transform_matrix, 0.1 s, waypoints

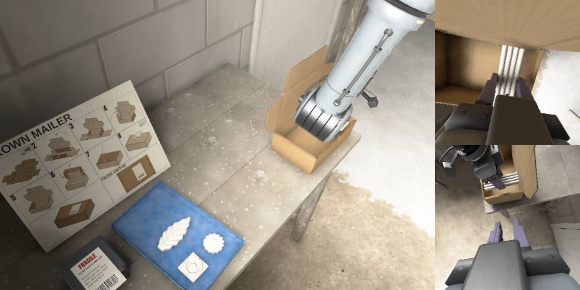R 210 -215 988, 1 55 -84, 100 -3 0, 26. L 203 -28 871, 21 0 -98, 0 -100 0, 43. Base. Camera -90 857 1630, 45 -50 -74, -72 -69 3
right matrix: 0.023 1.000 0.013 0.210 0.835 -0.026 0.549 -0.215 0.549 -0.002 -0.836 0.988; gripper: 0.026
left matrix: 0.977 0.001 0.214 0.203 0.000 -1.000 0.003 -0.028 0.214 -0.003 -0.977 0.871; gripper: 0.043
base: 0.000 0.000 0.000

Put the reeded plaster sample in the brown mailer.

right matrix: 0.026 1.000 0.018 0.211 0.836 -0.031 0.548 -0.215 0.548 0.001 -0.837 0.988
left matrix: 0.975 0.062 0.212 0.202 0.062 -0.998 0.007 -0.031 0.212 0.006 -0.977 0.822; gripper: 0.037
